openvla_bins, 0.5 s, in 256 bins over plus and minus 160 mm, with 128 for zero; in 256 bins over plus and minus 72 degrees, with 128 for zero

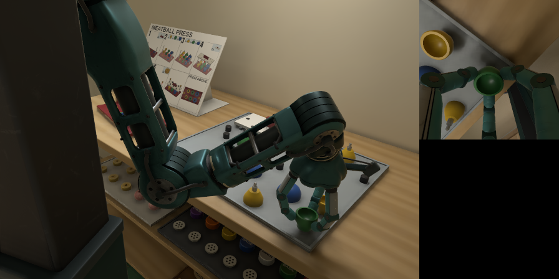R 192 149 622, -3 88 47, -61 35 -71, 38, tips 0 -28 152, 23 13 152, -24 14 152. Base. Camera 468, 3 -88 -47

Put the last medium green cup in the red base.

105 77 159 130 120 121 40 128 128 128 128 128 128 128 128 128 128 128 128
